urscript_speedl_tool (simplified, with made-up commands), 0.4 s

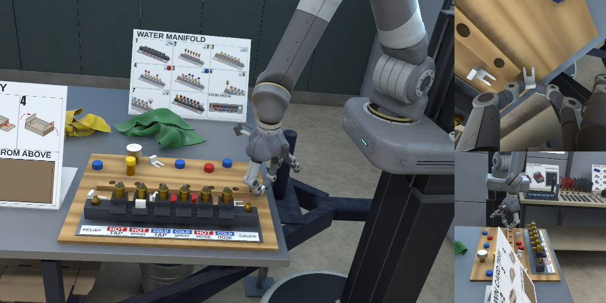R 165 668 1006, 6 100 6, 65 -8 75, 19, tips 0 -21 176, 30 122 159, 0 21 178, -30 121 160. Camera 707, 5 49 87, 99 -10 0

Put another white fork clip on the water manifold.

speedl(in_tool([-0.002, 0.002, -0.075, 0.01, 0.01, -0.13]), a=5)
rq_move(249)
set_thumb([0.000, 0.003, 0.000])
set_index([0.000, -0.025, 0.017])
set_middle([0.000, -0.004, -0.002])
set_ring([0.000, -0.023, 0.015])
